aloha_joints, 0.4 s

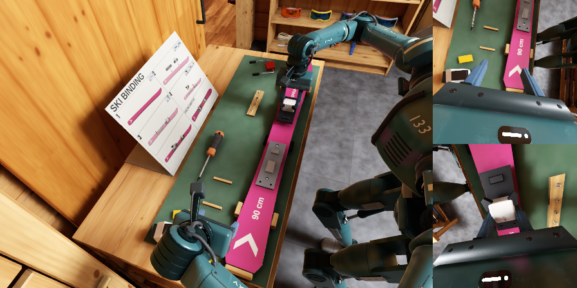R joints 75 56 -71 118 -92 95 -29, 397 -211 80, 0 9 -100, 100 0 0, 42. L joints 90 69 -81 86 -54 89 -73, 463 318 169, -2 -61 -79, -100 4 0, 72. Torso joints 358. Base. Camera 338 536 745, 28 -57 -77, -93 -36 -7
[1.568, 1.209, -1.407, 1.501, -0.944, 1.546, -1.273, 0.66, 1.301, 0.984, -1.233, 2.065, -1.602, 1.658, -0.512, 0.38, 0.358, 0.000, 0.000, 0.000]

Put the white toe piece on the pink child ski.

[1.568, 1.209, -1.408, 1.501, -0.944, 1.546, -1.273, 0.65, 1.280, 0.985, -1.244, 2.061, -1.624, 1.638, -0.527, 0.29, 0.358, 0.000, 0.000, 0.000]
